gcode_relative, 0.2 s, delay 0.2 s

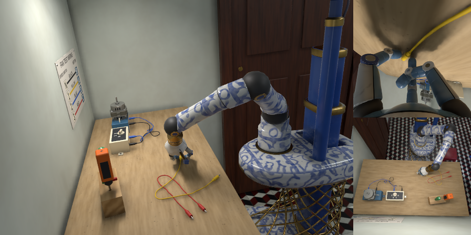R 502 -27 13, -5 -53 -85, 97 -22 8, 20, tips 0 -33 141, -18 -10 95, 1 0 140. Base. Camera 613 1056 664, -11 -91 -39, -98 16 -10

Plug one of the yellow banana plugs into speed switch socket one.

G91 G1 X0.5 Y-0.2 Z-0.5 A0.1 B-0.2 C-0.5 S18.6
M100 (thumb) 0.0 1.5 -1.5
